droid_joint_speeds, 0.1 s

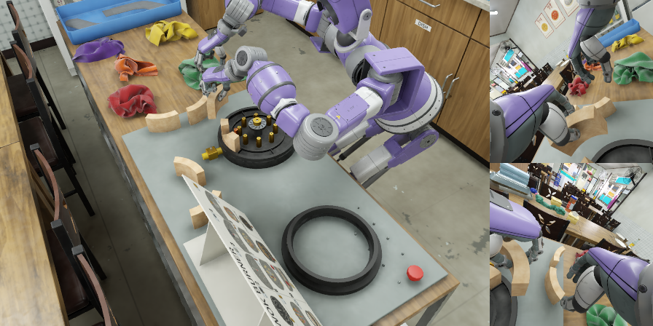R joints 140 43 -79 114 71 -93 76, 548 -114 195, 2 6 -100, 99 -12 1, 36, tips 15 21 124, 23 72 125, 6 71 125, -10 41 66. L joints 127 36 -72 110 69 -69 38, 563 4 178, 15 -11 -98, -78 60 -18, 19, tips 15 -30 124, 24 -64 125, 7 -64 125, -10 -42 56. Torso joints 260. Base. Camera 679 1052 967, -13 -68 -73, -97 23 -4

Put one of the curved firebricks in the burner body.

[0.00, -0.01, 0.00, 0.00, 0.00, -0.01, 0.01, 0.63, 0.000, 0.000, 0.000, 0.000, 0.000, 0.000, 0.000, 0.000, 0.000, 0.000, 0.000, 0.000, -0.08, 0.10, 0.12, 0.35, 0.23, 0.07, -0.18, 0.96, 0.000, 0.000, 0.000, 0.000, 0.000, 0.000, 0.000, 0.000, 0.000, 0.000, 0.000, 0.000, 0.000, 0.000, 0.000, 0.00]
